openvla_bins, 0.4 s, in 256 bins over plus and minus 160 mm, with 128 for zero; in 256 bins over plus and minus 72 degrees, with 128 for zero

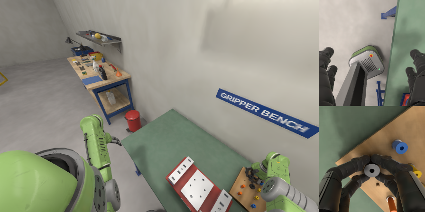R 633 489 731, 0 77 64, 11 64 -76, 1, tips 18 -10 146, 18 6 148, -18 13 147, -18 -11 147. L -321 276 670, 0 77 64, 76 -42 50, 126, tips 18 74 147, 18 -74 147, -18 -74 147, -18 74 147. Base. Camera 886, 0 -77 -64

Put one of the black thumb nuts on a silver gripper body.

126 121 122 128 128 128 0 128 141 122 128 112 118 128 109 119 128 143 119 128 128 128 128 128 128 255 128 128 128 128 128 128 128 128 128 128 128 128 128 128 128
